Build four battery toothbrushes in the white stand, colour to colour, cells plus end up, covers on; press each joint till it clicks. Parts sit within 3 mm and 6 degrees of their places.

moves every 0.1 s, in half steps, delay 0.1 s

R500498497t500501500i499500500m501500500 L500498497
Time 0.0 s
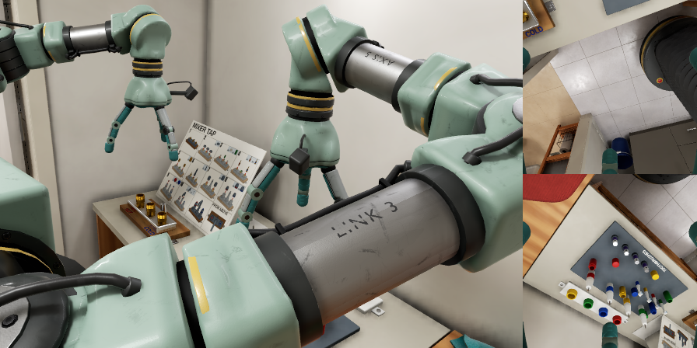C520 R516564380500600500424500565142t500418647i571541647m429541647e551522321 L443566464500600500576500435142t500582647i571459647m429459647e376522448

Rt500509500i492496500m508496500 L524496508
R500496497t500512500i490494500m510494500 L562496524
Rt500511500i491494500m509494500 L600496540
Rt500508499i491495499m509495499 L622498547
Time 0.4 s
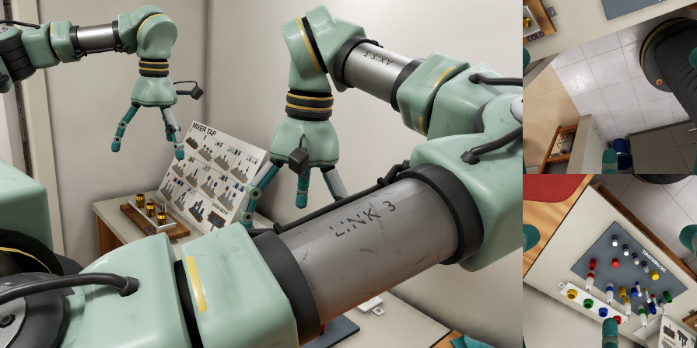C520 R516564380500600500424500565125t500429647i561535647m439535647e551521321 L450565467500600499576500435142t500582647i571459647m429459647e384521448

Rt500506500i491495500m509495500 L606500539
Rt500505500i491495500m509495500 L568498523
Rt500506500i490494500m510494500
Rt500507500i490494500m510494500
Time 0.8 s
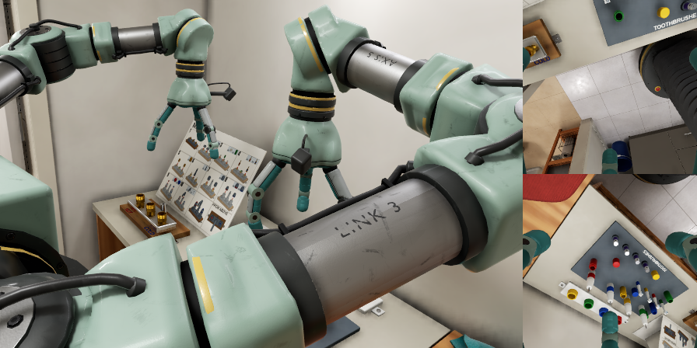C520 R517564380500600500424500565102t500438647i549529647m451529647e551521321 L464566472499600499576500435142t500582647i571459647m429459647e398519447

Rt500508500i490494500m510494500
Rt500508500i490494500m510494500
Rt500508500i490494500m510494500
Rt500508500i490494500m510494500
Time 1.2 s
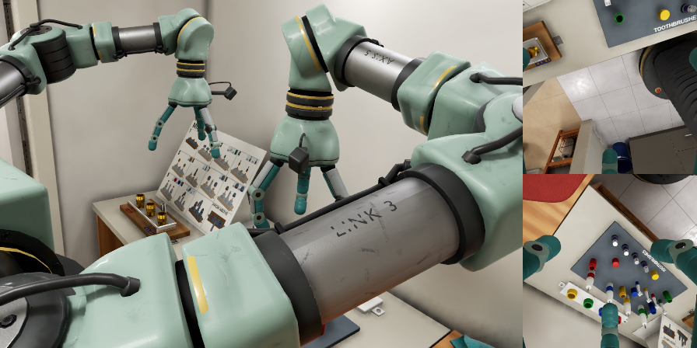C520 R516564380500600500424500565077t500447647i538522647m462522647e551521321 L464566472500600500576500435142t500582647i571459647m429459647e399519447

R500498497t500508500i489494500m511494500
R499496494t500511500i489494500m511494500 L499494494
Rt500512500i495497500m505497500
Rt500512500i495497500m505497500
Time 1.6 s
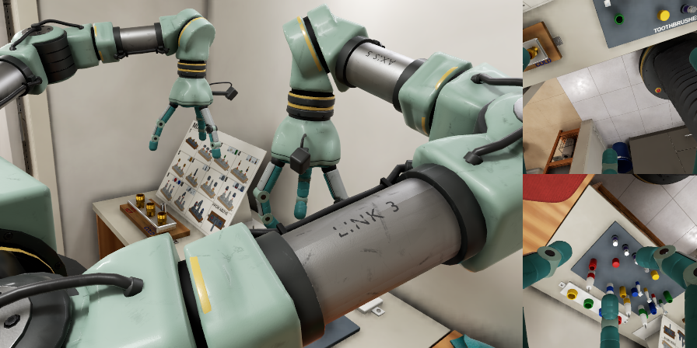C520 R516564380500600500424500565055t500458647i528516647m472516647e551521321 L464565472500600500576500435142t500582647i571459647m429459647e399519447

Rt500512500m503498500
Rt500505499i492495498m508495498
Rt500517494i476486489m524486489
Rt500503499i496498499m504498499
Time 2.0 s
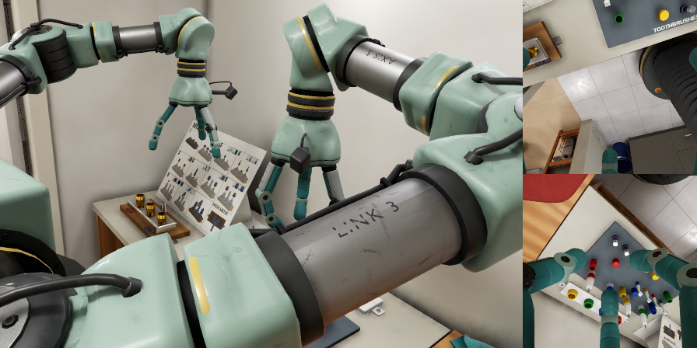C520 R516564380500600500424500565023t500474644i514508643m486508642e551521321 L464565472500600500576500435142t500582647i571459647m429459647e399519447

Rt500513497i489493495m511494495 B501501500
Rt500496503i513507505m487508505 B504509502
B510521505
Ri511507504m489506504 B513529506
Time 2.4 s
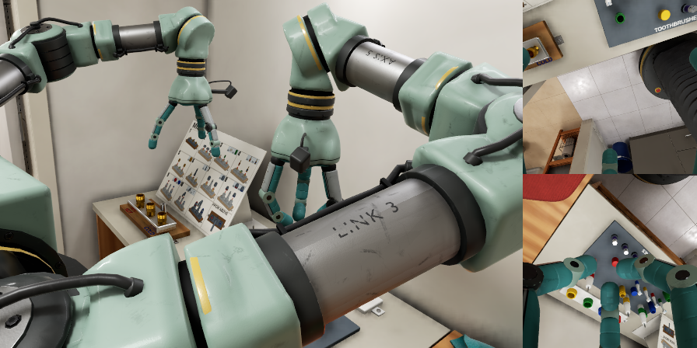C520 R515564382499600501424499565031t500475646i519511645m481511645e549521326 L462564474499600501576501435142t500582647i571459647m429459647e396519451

Rt500497501 B512526506
B507515504
B506508503
B510511504
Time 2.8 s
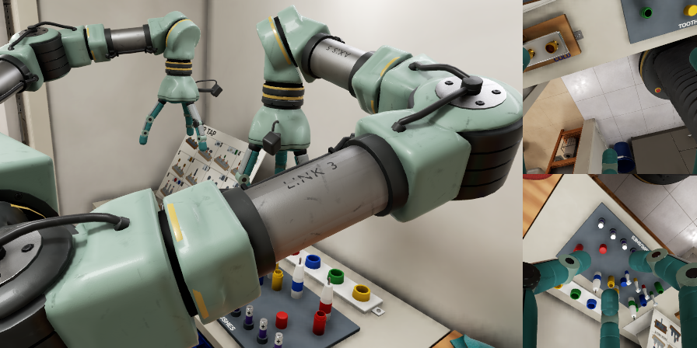C520 R508564396500600499423501563040t500472647i524514646m476514646e546521335 L454567487500600499578499437142t500582647i571459647m429459647e390519458

B517521508
B525531512
B532539515
B537546518
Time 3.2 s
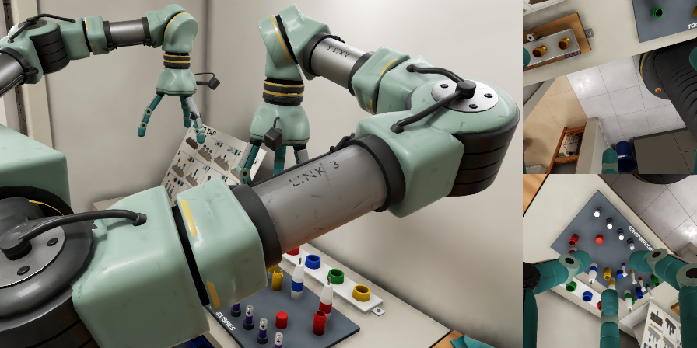C520 R506564411499600500421499561040t500472647i524514646m476514646e542521356 L448565500500600500579501439142t500582647i571459647m429459647e384520473

B540550519
B541551519
B539550519
B537547518
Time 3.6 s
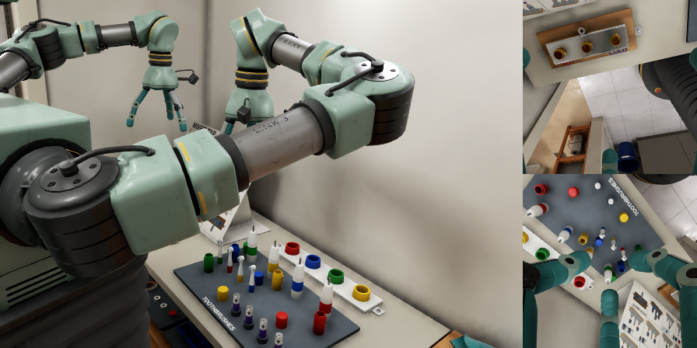C520 R494564445500600500417500556040t500472647i524514646m476514646e535521389 L431566530500600500583500444142t500582647i571459647m429459647e369519498

B534542516
B529536514
B523529512
B516520508
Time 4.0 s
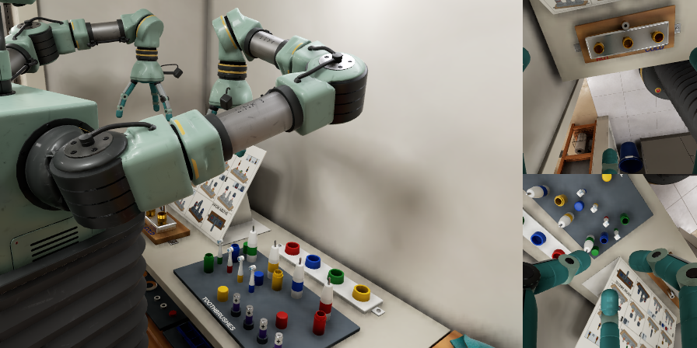C520 R484564468500600499415500553040t500472647i524514646m476514646e528521414 L418566551500600499585500447142t500582647i571459647m429459647e358519515

B508510504
hold
hold
hold
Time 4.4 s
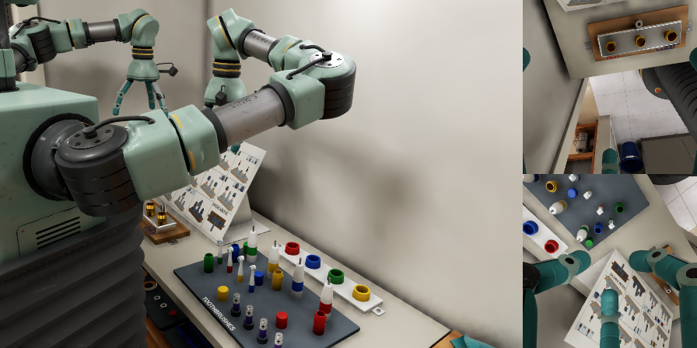C520 R483564470500600500415500552040t500472647i524514646m476514646e527521417 L416565553500600500585500448142t500582647i571459647m429459647e356519518

hold
hold
hold
hold
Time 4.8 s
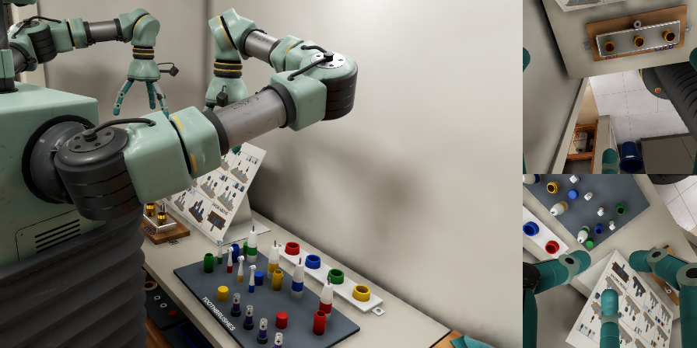C520 R483564471500600500415500552040t500472647i524514646m476514646e526521418 L416566554500600500585500448142t500582647i571459647m429459647e356519518

hold
hold
hold
hold
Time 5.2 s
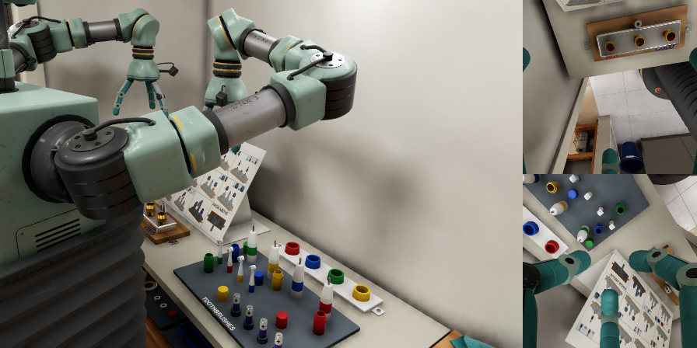C520 R483564471500600500415500552040t500472647i524514646m476514646e526521418 L416565553500600500585500448142t500582647i571459647m429459647e356519518

hold
R500528487500510500500
R499558474500520500500
R499584462500530500500
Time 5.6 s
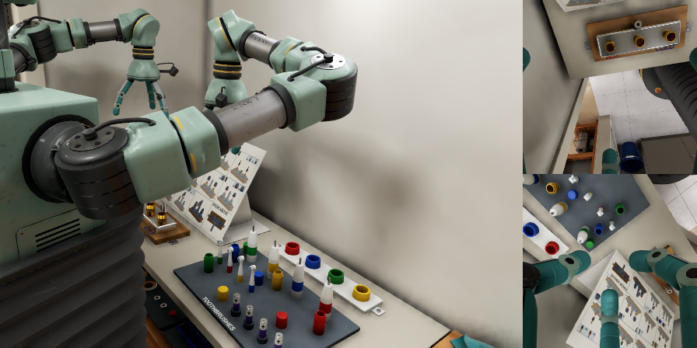C520 R483569469500600500418500557040t500472647i524514646m476514646e528524418 L416565553500600500585500448142t500582647i571459647m429459647e356519518

R501592458500532500500
R500596457500534500500
R500592460500532500500
R498566469500524500500
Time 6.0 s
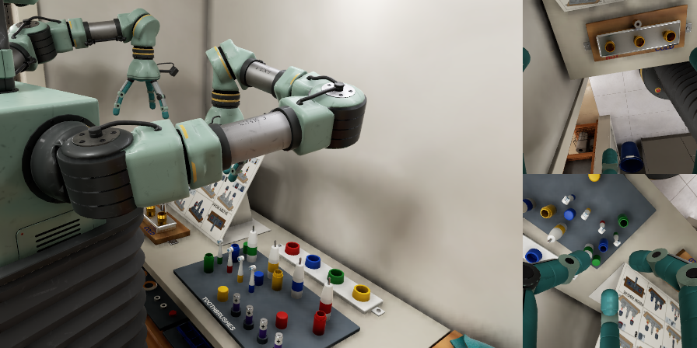C520 R483584463500600500429500571040t500472647i524514646m476514646e532536415 L416565553500600500585500448142t500582647i571459647m429459647e356519518

R499536482
hold
hold
hold
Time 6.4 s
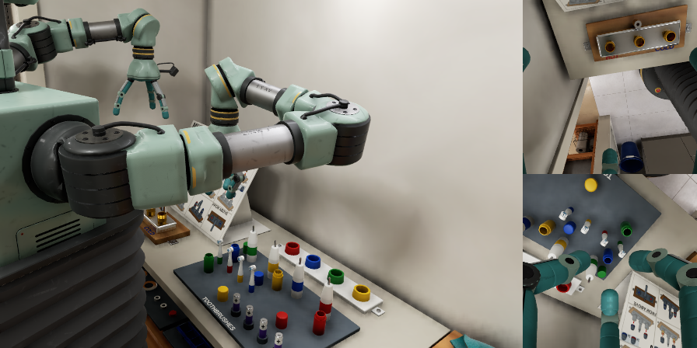C520 R483587462500600500432500574040t500472647i524514646m476514646e533540414 L416565553500600500585500448142t500582647i571459647m429459647e356519518

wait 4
R497496498
hold
hold
hold
R495518504500498500500
R490542510502494501500
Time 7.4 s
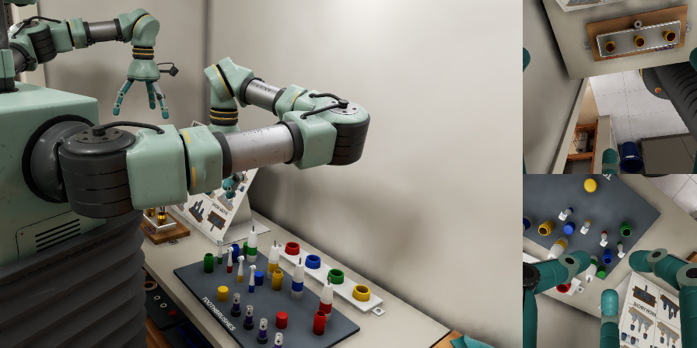C520 R483588462500600500432500574040t500472647i524514646m476514646e533540414 L416565553500600500585500448142t500582647i571459647m429459647e356519518

R482576517500486500500
R479600522501478498500
R478616523501470498500
R478624523503466500500
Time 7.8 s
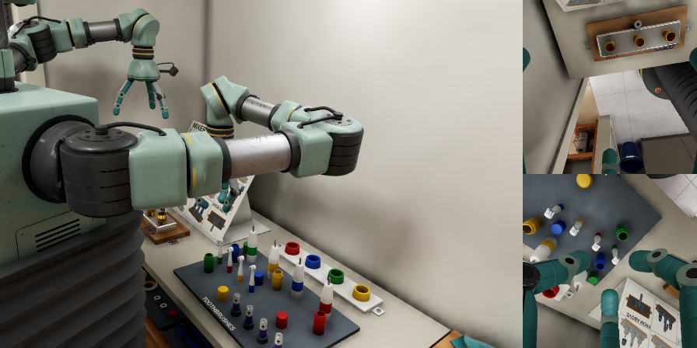C520 R480602465500600500425500567040t500472647i524514646m476514646e531548418 L416565553500600500585500448142t500582647i571459647m429459647e356519518

R478628523502464501500
R479626522502464501500
R481612516502470501500
R487590510503478500500
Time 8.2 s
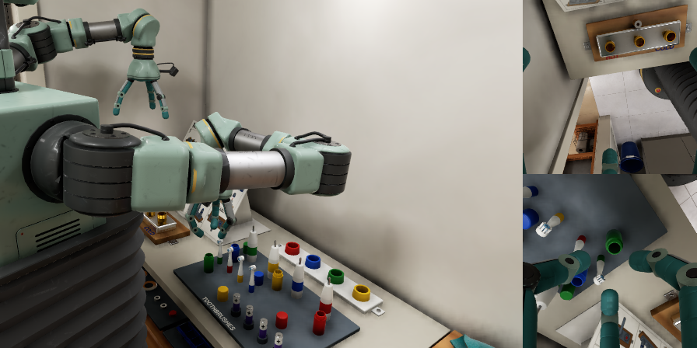C520 R477622469500600500414500551040t500472647i524514646m476514646e529560422 L416565553500600500585500448142t500582647i571459647m429459647e356519518

R491558506
hold
R498510499500498500500
hold
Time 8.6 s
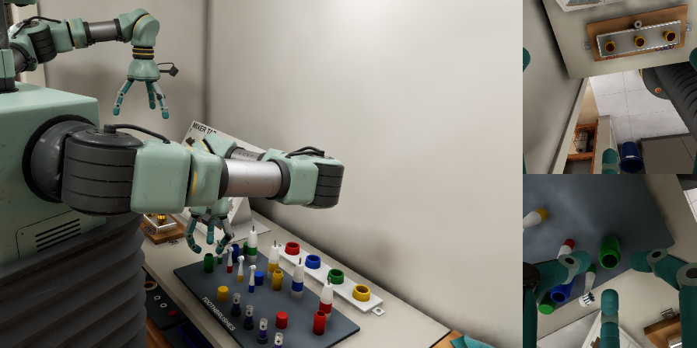C520 R476629470500600501412500547040t500472647i524514646m476514646e527565422 L416565553500600500585500448142t500582647i571459647m429459647e356519518

R500498497
hold
R500502497t500504500i497498500m503498500
R500526497t500508500i494496500m506496500
R500552497t500504499i495497499m505497499
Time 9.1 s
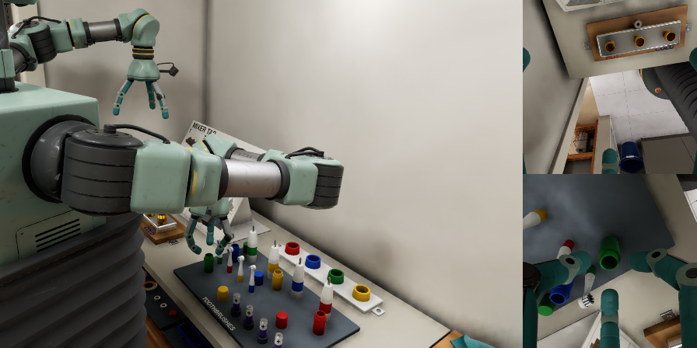C520 R476631470500600500411500546032t500477647i521512647m479512647e527566422 L416565553500600500585500448142t500582647i571459647m429459647e356519518

R500554497t500502500i498499500m502499500
R501540498t500504500i496498500m504498500
R501520498t500504501
Rt500504500i496498500
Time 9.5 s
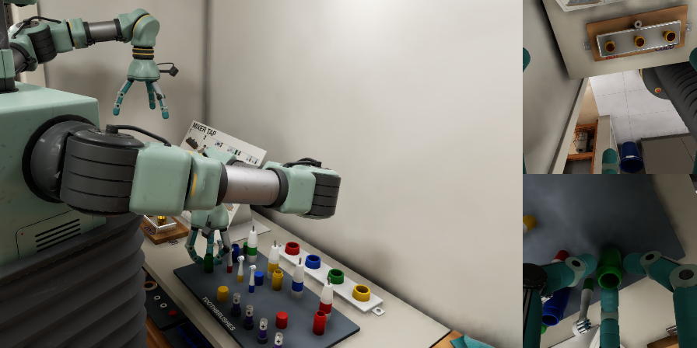C520 R476638470500600500411500546024t500480647i517510646m483510646e527570422 L416565553500600500585500448142t500582647i571459647m429459647e356519518

Rt500503499i496498499m504498499
Rt500507497i491495496m509495496
Rt500511495i487492493m514492493
R498494499
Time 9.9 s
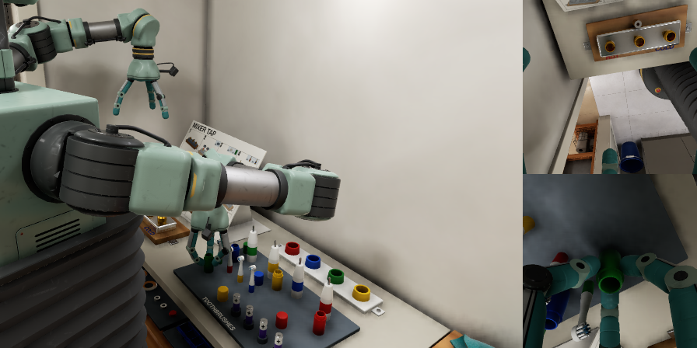C520 R476638470500600500411500546020t500482646i516509646m485509646e527571422 L416565553500600500585500448142t500582647i571459647m429459647e356519518

R501470498
R504440498m511493494
R514404498t500509496
R528380496i488494494
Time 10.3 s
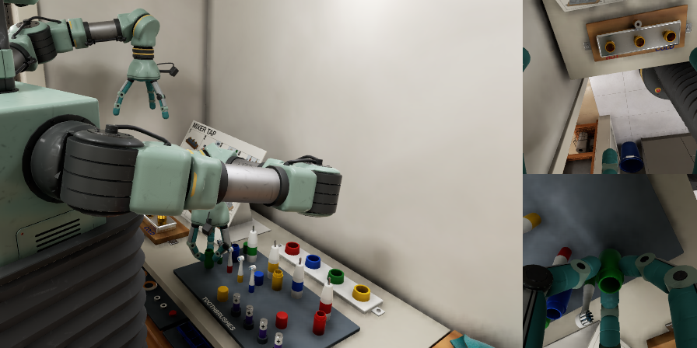C520 R477631470500600501411500546019t500482646i516509646m485508646e528566422 L416565553500600500585500448142t500582647i571459647m429459647e356519518

R551372496
R574378495
R599398495
R619418495
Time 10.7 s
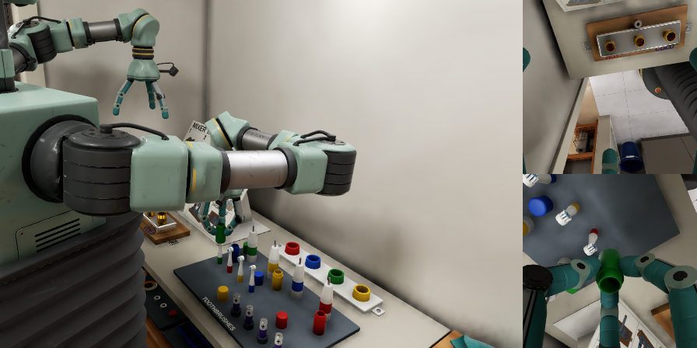C520 R489611470500600501411500546019t500482646i515509646m485508646e532553416 L416565553500600500585500448142t500582647i571459647m429459647e356519518

R634446495
R644470495
R646492495
R649508495
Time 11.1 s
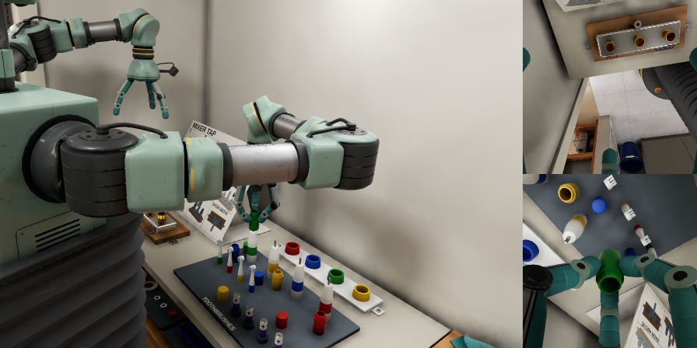C520 R508606469499600500411499546019t500482646i515509646m485508646e537548404 L416565553500600500585500448142t500582647i571459647m429459647e356519518

R646522495
R645536494
R639548495
R636558495
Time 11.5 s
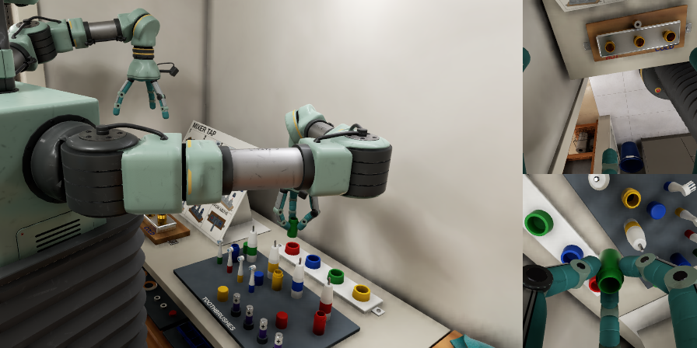C520 R531611469499600500411499546019t500482646i515509646m485508646e539549398 L416565553500600500585500448142t500582647i571459647m429459647e356519518

R629570495
R619578495
R594578495i489493494m511494494
R566572495
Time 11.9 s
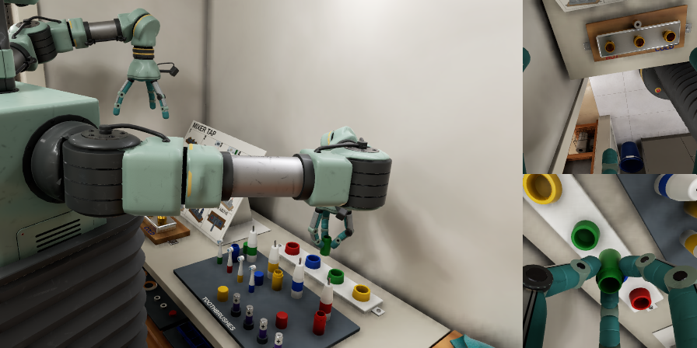C520 R551623468499600500411499546019t500482646i515509646m485508646e539555398 L416565553500600500585500448142t500582647i571459647m429459647e356519518

R537550498
hold
hold
hold
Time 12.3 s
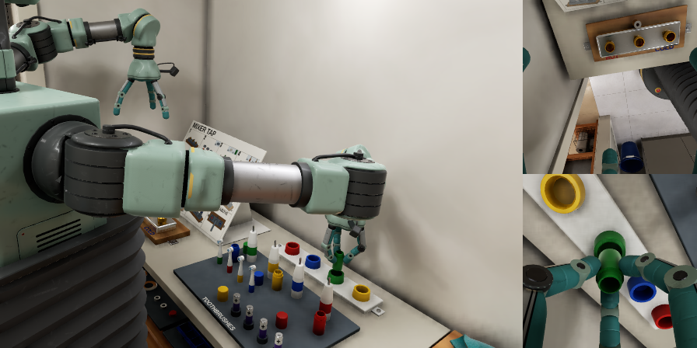C520 R556630468499600500411499546019t500482646i516509646m485509646e538558399 L416565553500600500585500448142t500582647i571459647m429459647e356519518

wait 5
R496496499
hold
hold
hold
R498500499i488493494m511492494
R498504499
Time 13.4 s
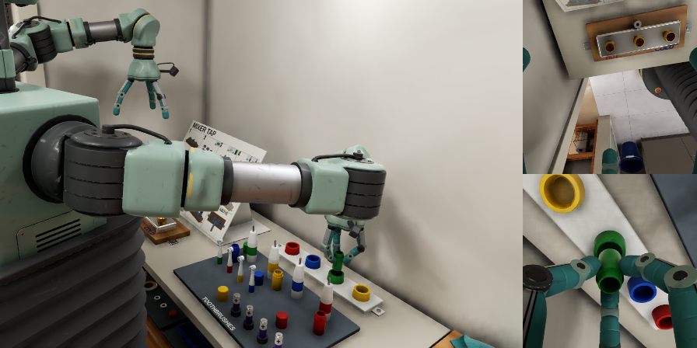C520 R555630468500600501411500546019t500482646i516509646m485508646e538558399 L416565553500600500585500448142t500582647i571459647m429459647e356519518

R497516498
R497528498
R497538498
R498540499
